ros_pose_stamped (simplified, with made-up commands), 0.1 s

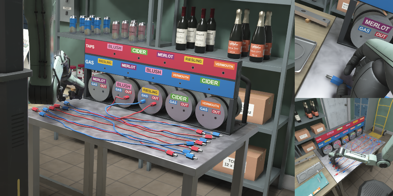R 545 310 25, 5 29 -96, 98 -18 0, 12, tips 22 34 129, 23 78 131, 8 52 90, -13 48 80. Base. Camera -859 -987 558, 82 51 -25, 54 -84 7
pose: {position: {x: 0.5447, y: 0.3095, z: 0.0252}, orientation: {x: -0.758, y: -0.635, z: -0.114, w: 0.093}}
gripper: {position: 0.0120}
thumb: {thumb_x: 0.0222, thumb_y: 0.0343, thumb_z: 0.1287}
index: {index_x: 0.0234, index_y: 0.0784, index_z: 0.1307}
middle: {middle_x: 0.0080, middle_y: 0.0524, middle_z: 0.0897}
ring: {ring_x: -0.0134, ring_y: 0.0481, ring_z: 0.0799}
base: {forward: 0.0000, left: 0.0000, turn_left: 0.000}

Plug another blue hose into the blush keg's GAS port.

pose: {position: {x: 0.5511, y: 0.3130, z: 0.0111}, orientation: {x: -0.769, y: -0.622, z: -0.116, w: 0.091}}
thumb: {thumb_x: 0.0221, thumb_y: 0.0343, thumb_z: 0.1287}
index: {index_x: 0.0226, index_y: 0.0781, index_z: 0.1302}
middle: {middle_x: 0.0080, middle_y: 0.0525, middle_z: 0.0899}
ring: {ring_x: -0.0135, ring_y: 0.0481, ring_z: 0.0800}
